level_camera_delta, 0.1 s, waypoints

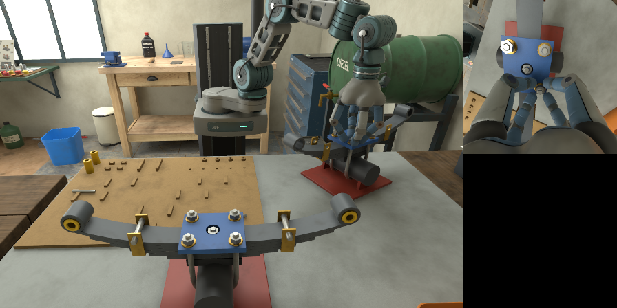R 323 322 702, 0 100 0, -19 0 -98, 24, tips 0 -22 158, 22 0 158, 0 22 157, -22 0 157. Base. Camera 487, -1 46 89, 100 2 0

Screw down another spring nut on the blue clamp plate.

R500499500500405500499t500500500i500500500m500500499r501500500 B500500500
